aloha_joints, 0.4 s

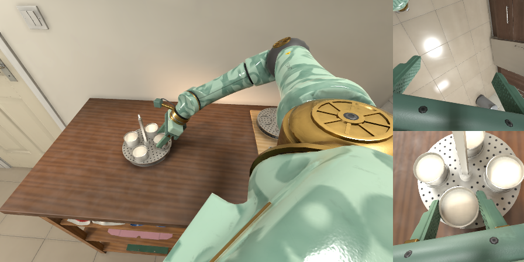R joints 85 71 -117 96 -78 24 -43, 479 -359 88, 44 41 -80, 68 -73 0, 54. L joints 134 24 -127 114 158 -113 108, 350 208 328, -19 48 -86, 4 88 48, 110. Torso joints 422. Base. Head -53 46. Camera 88 -65 611, 42 -56 -72, -80 -60 0
[2.344, 0.413, -2.224, 1.996, 2.760, -1.971, 1.879, 1.00, 1.480, 1.241, -2.039, 1.672, -1.355, 0.426, -0.754, 0.49, 0.422, 0.000, 0.000, 0.000, -0.933, 0.798]

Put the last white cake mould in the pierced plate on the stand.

[2.344, 0.411, -2.224, 1.997, 2.761, -1.971, 1.880, 1.00, 1.463, 1.233, -2.032, 1.660, -1.338, 0.417, -0.768, 0.44, 0.422, 0.000, 0.000, 0.000, -0.933, 0.798]
